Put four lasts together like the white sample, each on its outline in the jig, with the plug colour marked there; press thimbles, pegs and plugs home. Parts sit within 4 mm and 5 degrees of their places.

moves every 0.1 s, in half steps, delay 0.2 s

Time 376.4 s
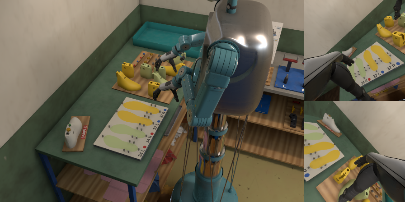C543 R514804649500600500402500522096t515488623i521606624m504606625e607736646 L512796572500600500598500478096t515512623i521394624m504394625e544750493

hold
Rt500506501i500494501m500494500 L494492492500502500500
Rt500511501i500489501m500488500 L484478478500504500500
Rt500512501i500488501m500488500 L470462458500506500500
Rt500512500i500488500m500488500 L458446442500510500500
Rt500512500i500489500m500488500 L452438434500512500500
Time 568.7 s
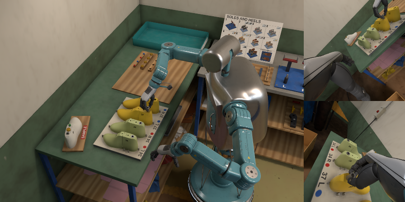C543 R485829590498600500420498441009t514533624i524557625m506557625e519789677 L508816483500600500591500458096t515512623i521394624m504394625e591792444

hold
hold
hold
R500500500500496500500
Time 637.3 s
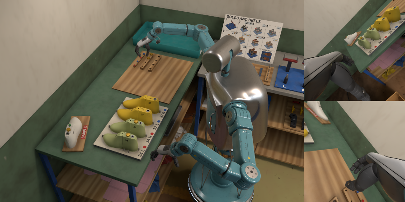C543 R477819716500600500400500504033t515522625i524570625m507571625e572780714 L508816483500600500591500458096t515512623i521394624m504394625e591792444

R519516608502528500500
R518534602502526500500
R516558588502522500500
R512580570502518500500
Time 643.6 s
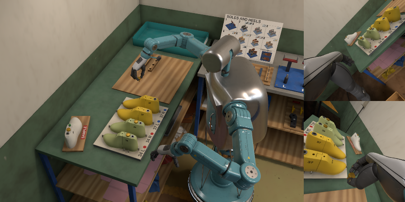C543 R472819647500600500416500446015t515532624i524562625m506563625e546788704 L508816483500600500591500458096t515512623i521394624m504394625e591792444

R517500390498484500500
R517500390500486500500
R517500390500486500500i500497499m500497499e442502442
R517500392500486500500
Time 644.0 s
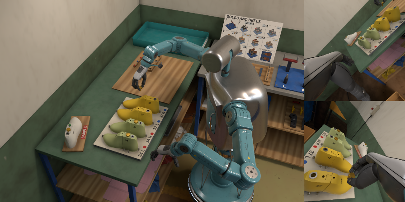C543 R474819623500600499423499436015t515532624i524561625m506563625e534790695 L508816483500600500591500458096t515512623i521394624m504394625e591792444

R516502400500486500500
R514508412498488500500
R508516444
R504522474
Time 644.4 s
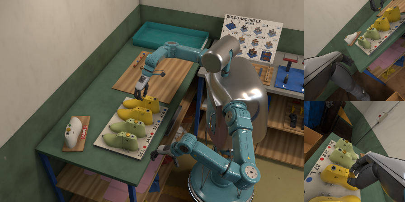C543 R478819600500600500430500429015t515532624i524562625m506563625e522791682 L508816483500600500591500458096t515512623i521394624m504394625e590793444

R502516492500498500500
hold
hold
R500500502
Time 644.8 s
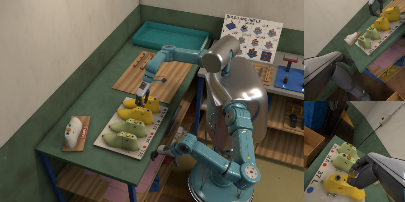C543 R479823592500600499432500426015t515532624i524562625m506563625e519793677 L508816483500600500591500458096t515512623i521394624m504394625e591793444

Rt501506499m500496498
hold
hold
hold
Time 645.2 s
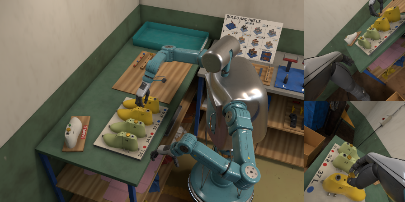C543 R479823593500600499433500426015t515532624i524561625m506563625e519793677 L508816483500600500591500458096t515512623i521394624m504394625e591793444

hold
R500508500
R500514500t500508498
R500516500i499496499
R500514500
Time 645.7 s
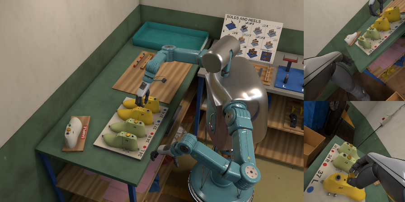C543 R479823593500600499433500426015t515531625i524561625m506562625e519794677 L508816483500600500591500458096t515512623i521394624m504394625e591792444

R500514500t501508498
R500512500500502500500
R500508500500510500500
R500506500500520500500
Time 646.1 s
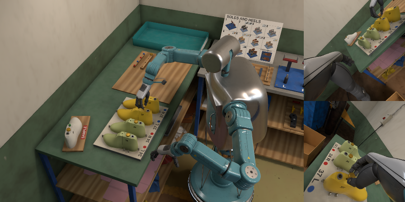C543 R479827593500600499433500426015t515532625i524561625m506563625e520795677 L508816483500600500591500458096t515512623i521394624m504394625e591793444

R500506500500526500500
R500504500500526502500
R500502500500524502500
R500500500500522500500
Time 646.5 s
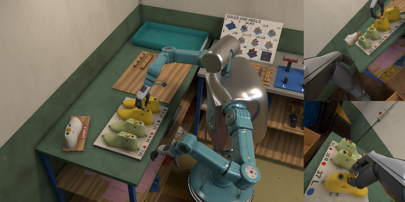C543 R479828593500600499424500435015t515532625i524561625m506563625e519796677 L508816483500600500591500458096t515512623i521394624m504394625e591793444

R500500498500514500500
R500500498500506500500
hold
hold
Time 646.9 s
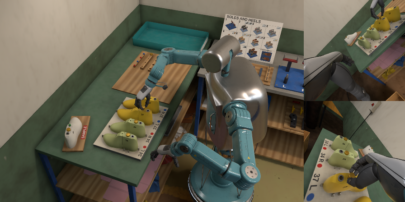C543 R479828593500600499415499447015t515532625i524561625m506563625e519797675 L508816483500600500591500458096t515512623i521394624m504394625e591793444

R500500500500496500500t500507498i499497499m500497499
R500502502500492500500
R500502502500490500500
R500502500500490500500
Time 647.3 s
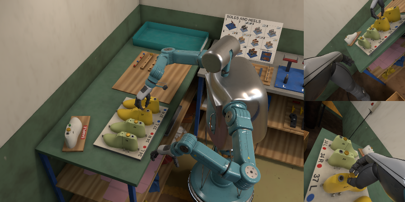C543 R479828592500600499415499448015t515532625i524561625m506563625e519797675 L508816483500600500591500458096t515512623i521394624m504394625e591793444

R500504500500490500500
R500504500500490500500
R500504500500492500500e502494504
R500504500500492500500
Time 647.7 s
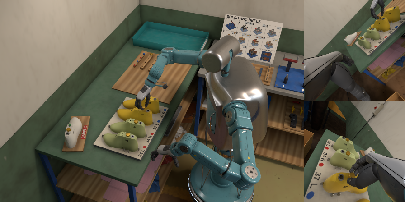C543 R479829593500600499419499441015t515532624i524561625m506563625e519797676 L508816483500600500591500458096t515512623i521394624m504394625e591793444

R500504502500490500500
R498504502500490500500t501508498i499496499m500496499
R498506502500490500500t501509498i499495499
R500506500500490498500t501510497m500495498
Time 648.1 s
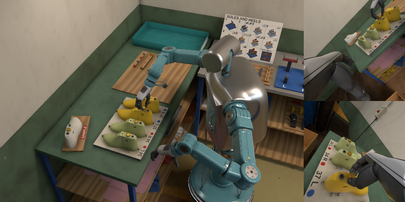C543 R479829593499600499424499436015t515532624i524561625m506563625e520796677 L508816483500600500591500458096t515512623i521394624m504394625e591792444

R500506500502492498500
R500506500502492500500
R500506500500492500500
R500508502500492500500t500507498i499496499m500497499
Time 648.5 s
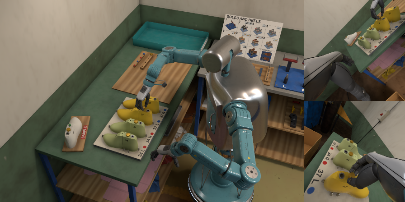C543 R479829593500600499428500430015t515532624i524561625m506562625e520796677 L508816483500600500591500458096t515512623i521394624m504394625e591792444

R500508502500494500500t500502500i500499500m500499500
Rt500499500i500501500m500501500
R500502500t500499500i500501500m500501500
Rt500498500i500502500m500502500
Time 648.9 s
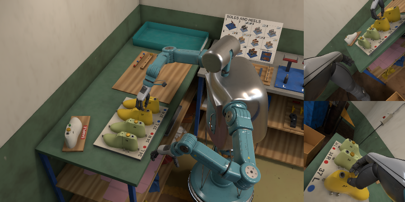C543 R479830593499600500432499427015t515532624i524561625m506563625e520797678 L508816483500600500591500458096t515512623i521394624m504394625e591792444

Rt500498500i500503500m500502500
Rt500494500i500507500m500506500
Rt500495500m500505500
Ri500503500m500503500
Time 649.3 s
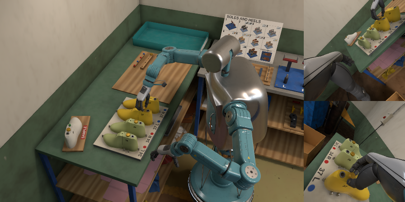C543 R479830593500600500432499427021t515529624i524565626m506565625e520797678 L508816483500600500591500458096t515512623i521394624m504394625e591792444

hold
R500496500
R500480500
R498464498
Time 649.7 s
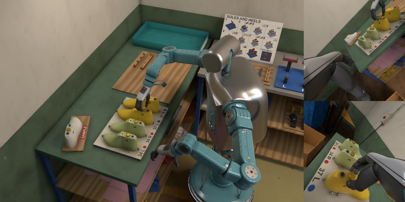C543 R479830593500600500432499427030t515525624i524569626m506570625e520797678 L508816483500600500591500458096t515512623i521394624m504394625e591792444

R486470486
R476486476
R478498478502500500500
R488504488
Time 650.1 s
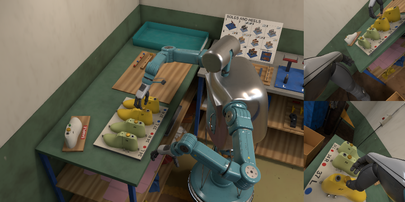C543 R477825591500600499432499426030t515524624i524569626m506570625e519794676 L508816483500600500591500458096t515512623i521394624m504394625e591792444

R496508496
R500514500
R500516500
R500516500
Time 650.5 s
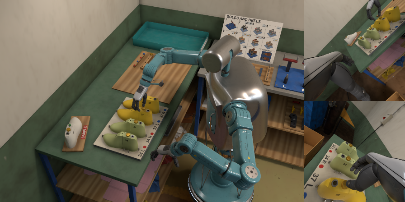C543 R475826589500600500432500426030t515524624i524569626m506570625e517794672 L508816483500600500591500458096t515512623i521394624m504394625e591792444

R500516502
R500518502
R500522502
R498528502
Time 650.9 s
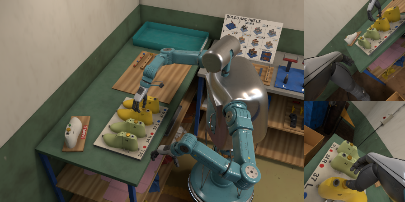C543 R475828588499600500432500426030t516524624i524569626m506570625e517796672 L508816483500600500591500458096t515512623i521394624m504394625e591792444

R498532502
R498528502
R500528502
hold
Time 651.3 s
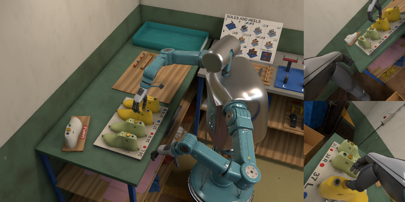C543 R475830588499600500432500426030t515524624i524569626m506570625e517797672 L508816483500600500591500458096t515512623i521394624m504394625e591792444

hold
hold
R500504502
R500480504t499498501i500502500m500501500
R498450518498506502500e502470514
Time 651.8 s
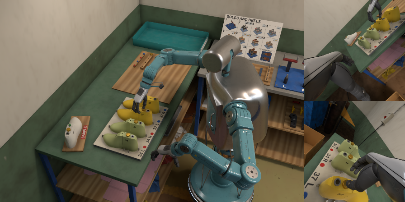C543 R475830588500600501432500426030t515524624i524569626m506570625e517797672 L508816483500600500591500458096t515512623i521394624m504394625e591792444

R500434540498510502500t500498500
R502454570498518500500t501500500
R500482598500526500500
R497498612500530500500
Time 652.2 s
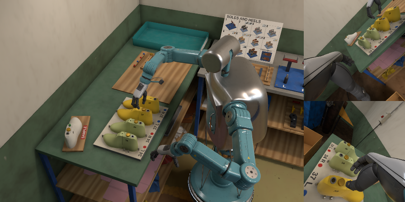C543 R475821593499600500430500429033t514523625i524571626m506570625e518792675 L508816483500600500591500458096t515512623i521394624m504394625e591792444

R499500614500532500500
R501502612500532500500
R499500612500530500500
R499502612500530498500e566482556
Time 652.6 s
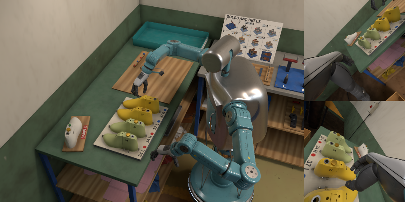C543 R475819612499600500418499443033t515523625i524571626m506570625e529791690 L508816483500600500591500458096t515512623i521394624m504394625e591792444

R499500612502530498500
R501500612502528500500
R503502614500528500500
R503500614500526500500
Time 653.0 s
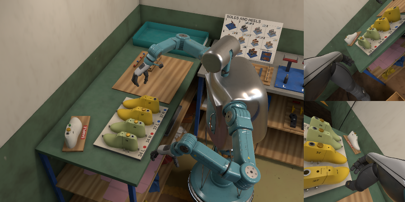C543 R475819639500600500406500465033t515523625i524571626m506570625e543788702 L508816483500600500591500458096t515512623i521394624m504394625e591793444

R503500612500526500500
R505500612500524500500
R507502612502524500500
R509500612502522500500
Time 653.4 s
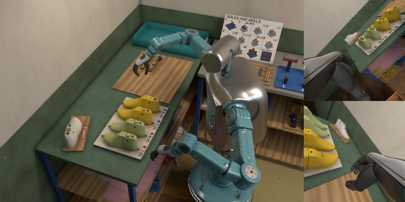C543 R476819663499600500401499484033t515523625i524571626m506570625e557785710 L508816483500600500591500458096t515512623i521394624m504394625e591792444

R509500612500522500500
R509500614500520500500
R511502612500520500500
R513502612500518500500
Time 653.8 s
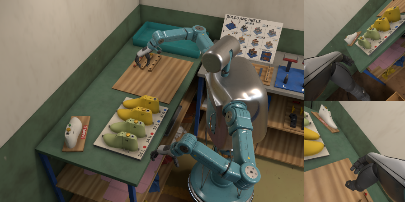C543 R477819687499600500400499501033t515523625i524571626m506570625e569781713 L508816483500600500591500458096t515512623i521394624m504394625e591792444

R513500612502518500500
R515500612502516500500
R515500610500516500500
R517500612500514500500
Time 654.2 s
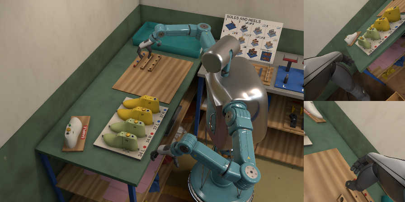C543 R480819708499600500401500513033t515523625i524571626m506570625e576778714 L508816483500600500591500458096t515512623i521394624m504394625e591792444

R517500610502514500500
R517502610502514500500
R517506610500514500500
R517518608500512500500
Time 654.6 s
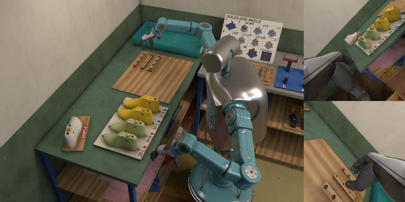C543 R484819735500600500403500525033t515523625i524571626m506570625e577778714 L508816483500600500591500458096t515512623i521394624m504394625e591792444

R518534602502512500500
R514558588502512500500
R512578570502510500500
R506588546
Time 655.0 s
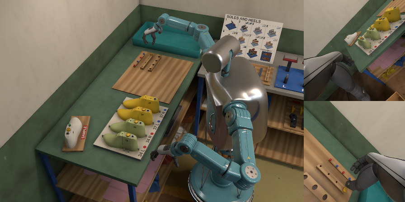C543 R487822755499600499406500533033t515523625i524571626m506570625e571780714 L508816483500600500591500458096t515512623i521394624m504394625e591792444

R504588526
R502570510502502500500
R500548504
R500524500
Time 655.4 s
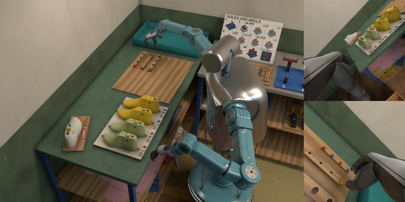C543 R489838768499600499407500538033t515523625i524571626m506570625e563786712 L508816483500600500591500458096t515512623i521394624m504394625e591793444

hold
hold
hold
hold
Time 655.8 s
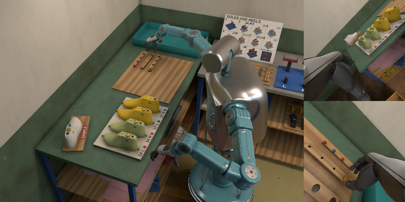C543 R490847769499600500408499539033t515523625i524571626m506570625e562789711 L508816483500600500591500458096t515512623i521394624m504394625e591792444

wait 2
R498518500500500498500
R498534498
R498538498
R502528502
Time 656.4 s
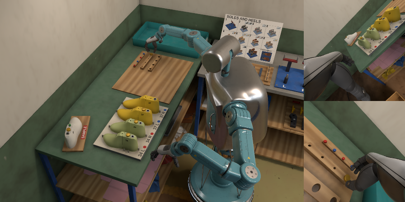C543 R489849769500600500408500539033t515523625i524571626m506570625e562789711 L508816483500600500591500458096t515512623i521394624m504394625e591792444

R500514500
hold
R500500500
Rt500504500i500496500m500498501
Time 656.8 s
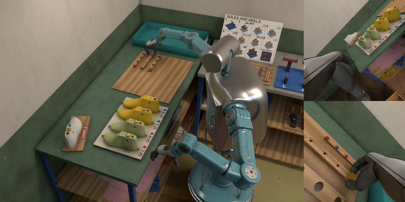C543 R489854769500600500408500539033t515523625i524571626m506570625e560792710 L508816483500600500591500458096t515512623i521394624m504394625e591793444

Rt500506500i500494500m500496501
Rt500506500i500494500m500495500
Rt500506500i500494500m500494500
Rt500505500i500494500m500494500
Rt500505500i500494500m500494500
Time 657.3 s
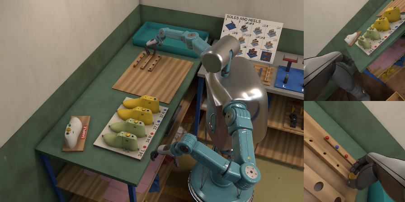C543 R489854769500600500408500539023t515528625i524566626m506567626e560792710 L508816483500600500591500458096t515512623i521394624m504394625e591793444

Rt500500499i500499499m500494499
Rt500506498i499497499m500498499
Rt501511497i499496498m500498498
Rt501512497i499495499m500497498
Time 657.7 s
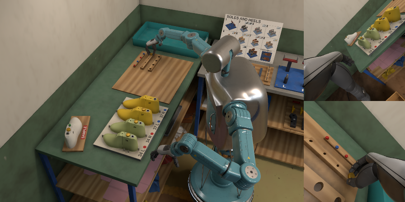C543 R489854769500600500408500539017t515530625i524561626m506561626e560792710 L508816483500600500591500458096t515512623i521394624m504394625e591792444

Rt500509498i499496499
Ri499495499
hold
hold
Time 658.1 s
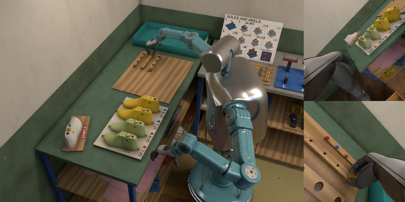C543 R489854769500600500408500539015t515531625i524562626m506562626e560792710 L508816483500600500591500458096t515512623i521394624m504394625e591793444

R500478500t501510497
R500452500
R500422500500498500500m500495498
R500402498
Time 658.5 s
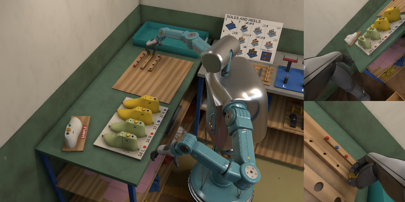C543 R489853769500600500408500539015t515531625i524561626m506562626e560791710 L508816483500600500591500458096t515512623i521394624m504394625e591793444

R498394490498496500500i499494498
R492396478498492500500
R482414450500484500500t502511497
R474436424500476500500
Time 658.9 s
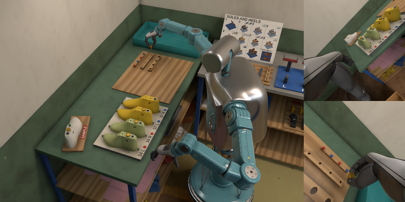C543 R489834768500600500407500537015t515532624i524561626m506562626e564785712 L508816483500600500591500458096t515512623i521394624m504394625e591792444

R470464406500470500500
R466486398500466500500
R465498392498464500500
R465500392498464500500
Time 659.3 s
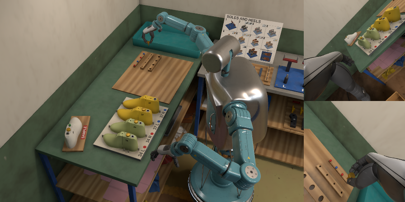C543 R484819753500600500402500522015t515531624i524561626m506562625e568781713 L508816483500600500591500458096t515512623i521394624m504394625e591792444

R469502392498466500500
R473502390498468500500
R477500390498468500500
R481500390498468500500
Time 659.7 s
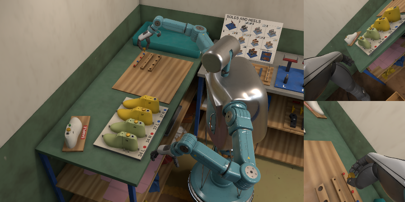C543 R478819734500600501400500499015t515531624i524561626m506562625e568781713 L508816483500600500591500458096t515512623i521394624m504394625e591793444

R487500388498470500500
R491500388498470500500
R497500388500472500500
R499500388500474500500
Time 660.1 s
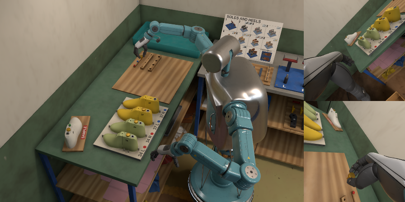C543 R473819707500600500404500474015t515531624i524561626m506562625e566783712 L508816483500600500591500458096t515512623i521394624m504394625e591793444

R505498388498476500500e482502496
R509500388498476500500
R515498390498478500500
R519500390498478500500
